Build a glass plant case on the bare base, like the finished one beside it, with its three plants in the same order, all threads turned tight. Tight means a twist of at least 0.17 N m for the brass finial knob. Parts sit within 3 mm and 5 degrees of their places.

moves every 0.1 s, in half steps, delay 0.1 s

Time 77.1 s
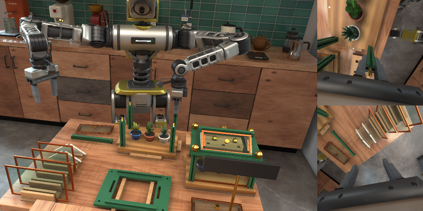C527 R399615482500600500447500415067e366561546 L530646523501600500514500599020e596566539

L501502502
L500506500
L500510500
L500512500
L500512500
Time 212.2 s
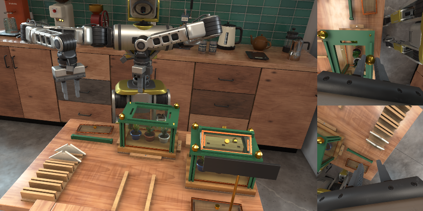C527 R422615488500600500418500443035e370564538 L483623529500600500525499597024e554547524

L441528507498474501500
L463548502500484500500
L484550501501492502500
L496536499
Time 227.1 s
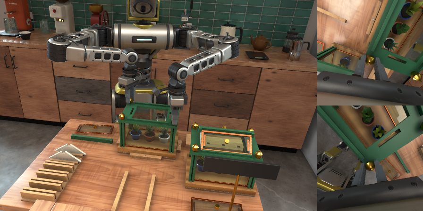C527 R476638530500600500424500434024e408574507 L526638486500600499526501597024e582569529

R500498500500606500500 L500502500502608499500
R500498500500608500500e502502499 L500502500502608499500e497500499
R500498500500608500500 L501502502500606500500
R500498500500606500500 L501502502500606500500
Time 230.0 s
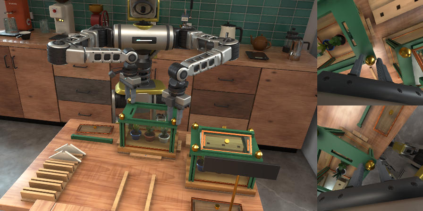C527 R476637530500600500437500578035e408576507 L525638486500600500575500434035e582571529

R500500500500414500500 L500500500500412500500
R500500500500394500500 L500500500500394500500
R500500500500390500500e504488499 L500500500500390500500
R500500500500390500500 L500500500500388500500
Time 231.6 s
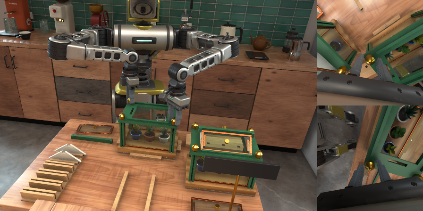C527 R476638530500600500559500419035e409571507 L526638486500600500427500568035e581568529

R500500500500388500500 L500500500500388500500
R500500500500388500500e500492500 L500500500500388500500
R500500500500390500500 L500500500500390500500
R500498500500390500500 L500500500500390500500
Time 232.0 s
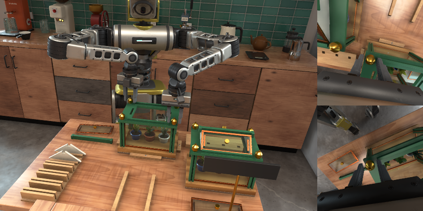C527 R476638530500600500599500489035e409569507 L526638486500600500400500492035e581567529

R500500500500390500500 L500500500500390500500
R500500500500390500500e502490499 L500500500500390500500e498490501
R500500500501390502500 L500500500500388500500
R500500500501388502500 L500500500500388500500
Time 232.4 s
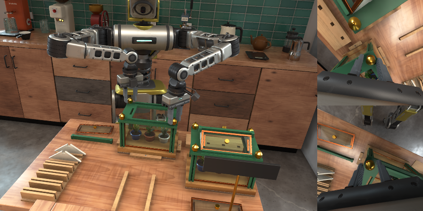C527 R476637530500600500569500572035e409568507 L526638486500600500447500415035e581566529

R500500500500388500500 L500500500500390500500
R500500500500390500500 L500500500500390500500
R500500500500398500500e502492499 L500500500500396500500e496490499
R500500500500434500500 L500500500500434500500
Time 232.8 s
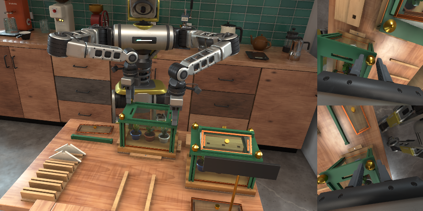C527 R476638530500600500504500600035e410567507 L526638486500600500515500401035e581564529

L500500500500476500500
hold
L500500500
hold
hold
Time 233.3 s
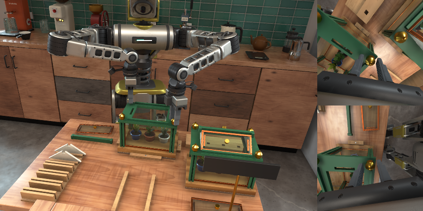C527 R476637530500600500485500599035e410567507 L526638486500600500534500406035e580564529

hold
R500502500
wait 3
R500500500500500500465 L500500500500500500466
hold
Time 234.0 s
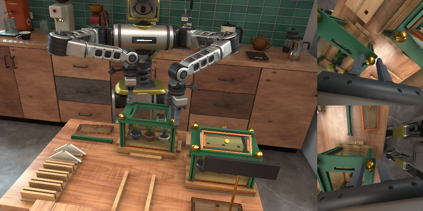C527 R476638530500600500485500599024e410567507 L526638486500600500534500406024e580564529

hold
hold
R500500500500524500500 L500500500500524500500
R500500500500568500500 L500500500500568500500
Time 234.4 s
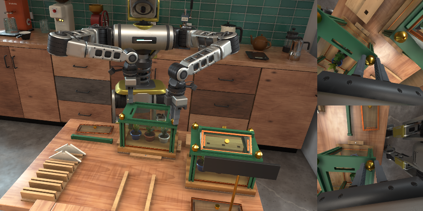C527 R476638530500600500492500600024e410567507 L526638486500600500528500404024e580564529

R500500500500600500500 L500500500500600500500
R500500500500608500500e500502500 L500500500500610500500
R500500500500610500500 L500500500500610500500
R500500500500612500500 L500500500500610500500
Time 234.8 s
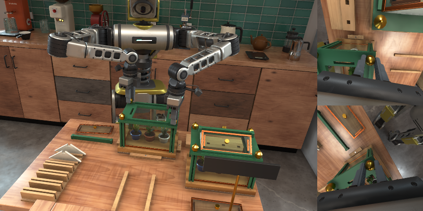C527 R476638530500600500564500577024e409568507 L526638485500600500452500412024e581566529

R500500500500612500500 L500500500500612500500
R500500500500610500500e498502501 L500500500500612500500e503500501
R500500500500610500500 L501500502500610500500
R500500500500610500500 L501500502500610500500
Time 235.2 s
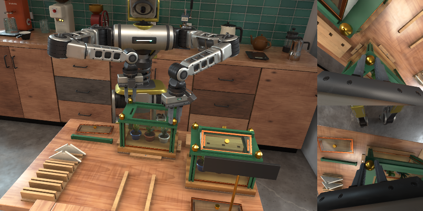C527 R476638530500600500600500505024e409569507 L526638485500600499403500475024e581567529

R500500500500612500500 L501500502502612499500
R500500500500612500500e496502499 L500500500502612499500
R500500500500610500500 L500500500500612500500
R500500500500610500500 L500500500500612500500
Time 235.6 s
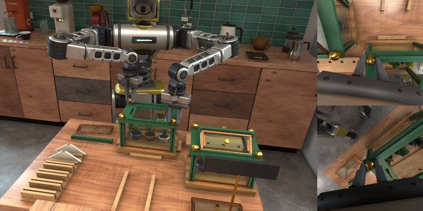C527 R476638530500600500572500430024e409571507 L526638486500600500417500555024e581568529

R500500500500612500500 L500500500500610500500
R500500500500612500500e503502501 L500500500500610500500
R500500500500610500500 L500500500500612500500e500502500
R500500500500610500500 L500500500500612500500
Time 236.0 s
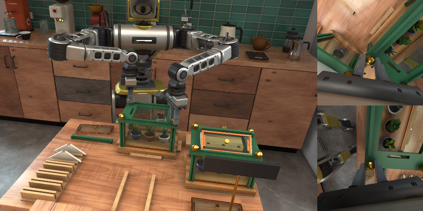C527 R476638530500600500497500400024e409572507 L525638486500600500484500599024e582570529

R500500500500610500500 L500500500500610500500
R500498500500612500500 L500500500500610500500
R500498500500612500500 L500500500502612499500
R500498500500610500500 L500500500502612499500e497498499
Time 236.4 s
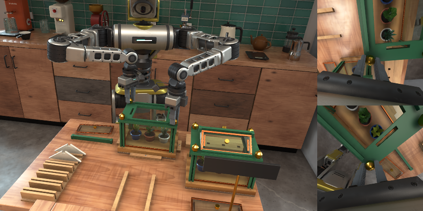C527 R476638530500600500424500435024e408574507 L525638485500600500562500579024e582570529

R500498500500610500500 L501498502500610500500
R500498500500610500500e502500499 L501498502500610500500
R500498500500612500500 L500498500502612499500
R500498500500612500500 L500498500502612499500
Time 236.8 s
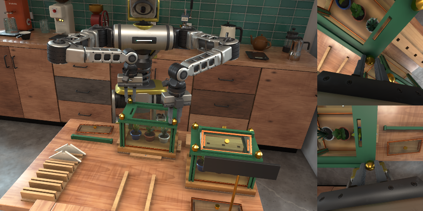C527 R476638530500600500401500511024e408575507 L526638486500600500600500508024e582571529

R500498500500610500500 L500498500500610500500
R500498500500610500500 L500498500500610500500
R500498500500586500500 L500498500500588500500
R500498500500542500500 L500498500500544500500
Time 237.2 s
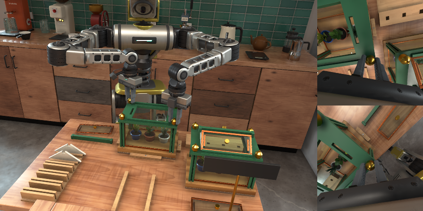C527 R476638530500600500435500576024e408578507 L526638485500600500578500437024e582572529

R500498500500512500500
hold
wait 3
L499496503
R500496500
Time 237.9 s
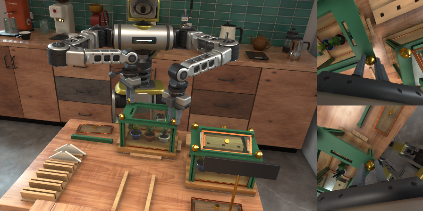C527 R476638530500600500439500579024e408578507 L526638485500600500574500433024e582572529

hold
hold
R501496502500500500511 L500496500500500500511
hold
hold
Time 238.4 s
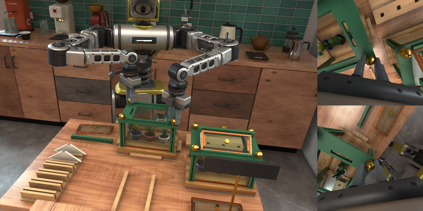C527 R476637530500600500439500579035e408577507 L526637486500600500574500433035e582572529

hold
R500502500500476500500e502490499 L500502500500476500500e497492499
R500500500500432500500 L501502502500432500500
R500500500500400500500 L501500502500400500500
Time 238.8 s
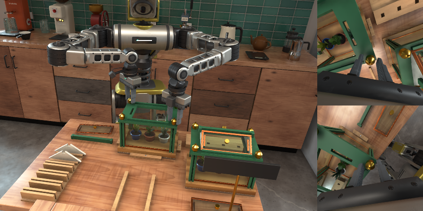C527 R476637530500600500429500570035e408576507 L526637486500600500583500444035e582570529

R500500500500390500500 L500500500500390500500
R500500500500390500500 L499500498500390500500
R500500500500390500500e504490499 L500500500500390500500
R500500500500390500500 L500500500500390500500e497492499
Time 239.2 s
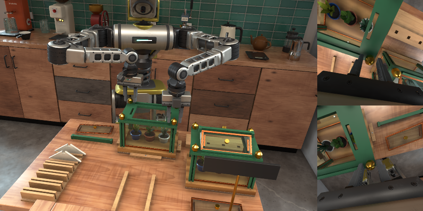C527 R476637530500600500400500497035e408575507 L526638486500600500598500521035e582571529

R500500500500388500500 L500500500500388500500
R500500500500388500500 L500500500498388501500
R500500500500390500500 L501500502500390500500
R500500500500390500500 L500500500500390500500
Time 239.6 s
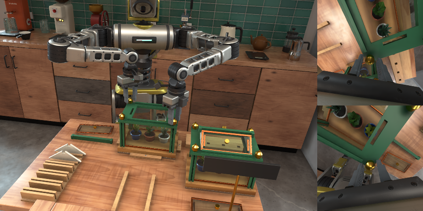C527 R476638530500600500435500424035e409573507 L526638486500600500550500586035e582570529

R498500501500390500500e500486500 L500500500500388500500
R500500500500390500500 L500500500500388500500
R500500500500390500500 L500500500498390501500e501488502
R500500500502388499500 L500500500498390501500
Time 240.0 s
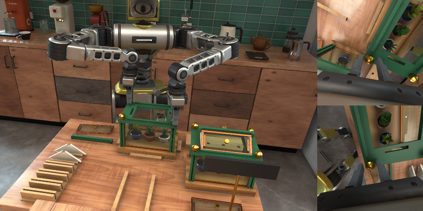C527 R476638530500600500511500401035e409571507 L526638486500600500470500595035e582569529

R500498500502388499500 L500498500500390500500
R500498500500390500500 L500500500500390500500
R500500500500390500500e502488499 L500500500500390500500
R500502500500390500500 L500500500500388500500
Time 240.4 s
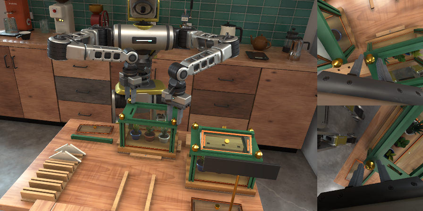C527 R476637530500600500581500441035e409570507 L526638486500600500410500543035e581568529

R500500500500390500500 L499500498500388500500
R500500500500388500500 L500500500500390500500
R500500500500388500500 L500500500500390500500
R500500500500390500500 L500500500500390500500e498488501
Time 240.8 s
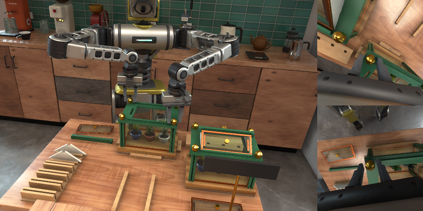C527 R476638530500600500598500519035e409570507 L526638486500600500407500463035e581567529

R500500500500390500500e500490500 L500500500500388500500
R500500500500390500500 L500498500500388500500
R500500500500390500500 L500500500500390500500
R500500500500390500500 L500500500500390500500
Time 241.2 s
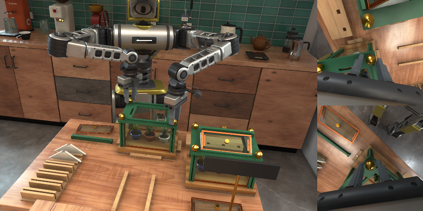C527 R476638530500600500544500590035e409568507 L526638486500600500474500403035e581565529

R500500500500388500500 L500500500500390500500
R500500500500414500500e500490500 L500500500500414500500
R500500500500458500500 L500500500500458500500
L500500500
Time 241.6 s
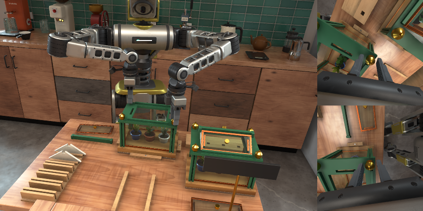C527 R476638530500600500487500599035e409567507 L526638486500600500532500405035e580564529

R500500500
L500500500500500500500
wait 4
R500502500 L500502500
hold
hold
